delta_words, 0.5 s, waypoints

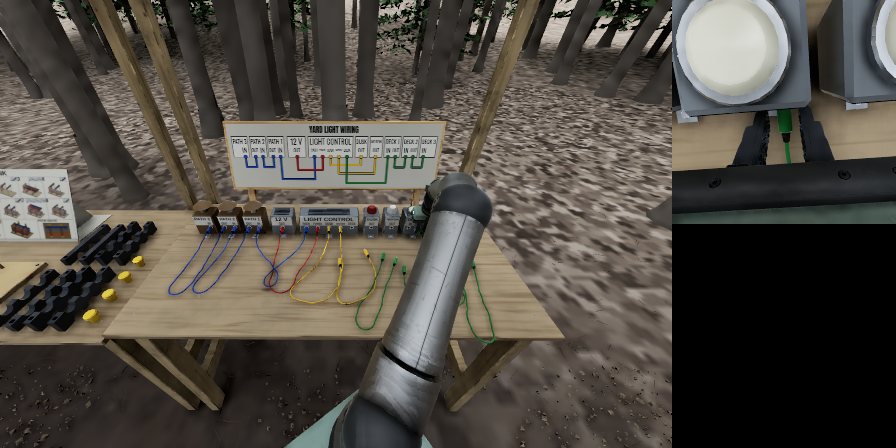R 337 616 732, 0 96 28, 100 0 0, 26. Head -33 39. Camera 665, 0 63 78, 100 0 0

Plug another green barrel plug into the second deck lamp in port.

R left 26 up 28 near 51 cw 2 E499500
